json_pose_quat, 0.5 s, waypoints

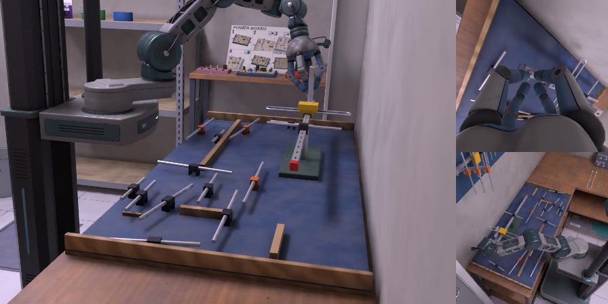R 631 270 174, 27 -33 -91, -26 -93 26, 18, tips 0 -19 158, 18 0 158, 0 19 157, -19 0 157. Base. Camera 696 -1388 445, -18 94 -29, 98 20 3
{"arm": {"position": [0.631, 0.270, 0.174], "rotation": [0.151, 0.970, -0.109, 0.157], "gripper": 0.018, "thumb": [0.000, -0.019, 0.158], "index": [0.018, 0.000, 0.158], "middle": [0.000, 0.019, 0.157], "ring": [-0.019, 0.000, 0.157]}, "base": [0.000, 0.000, 0.000]}

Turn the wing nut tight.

{"arm": {"position": [0.631, 0.271, 0.174], "rotation": [0.211, 0.863, 0.457, 0.044], "thumb": [0.000, -0.018, 0.157]}}
